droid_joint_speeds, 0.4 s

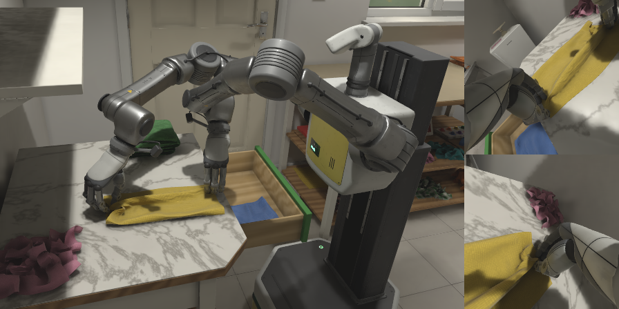R joints 107 26 -106 52 -71 47 -166, 780 42 818, 0 -14 -99, 87 50 -7, 11, tips 16 37 134, 25 64 135, 7 64 135, -11 65 132. L joints 125 26 -111 97 -71 89 -26, 497 20 818, 0 0 -100, -29 -96 0, 22, tips 16 -33 134, 25 -71 135, 7 -69 135, -11 -70 131. Torso joints 477. Base. Camera 779 946 1457, -30 -82 -49, -95 32 5

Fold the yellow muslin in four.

[0.01, 0.00, 0.02, -0.03, 0.02, 0.03, -0.04, 0.80, -0.001, -0.008, 0.000, 0.000, 0.006, 0.001, 0.000, 0.007, 0.000, 0.000, 0.007, 0.000, 0.03, -0.03, 0.00, -0.03, 0.04, 0.00, -0.01, 0.72, -0.001, 0.009, 0.000, 0.000, -0.003, -0.002, 0.000, -0.006, 0.000, 0.000, -0.006, 0.000, 0.002, 0.000, 0.000, 0.000]
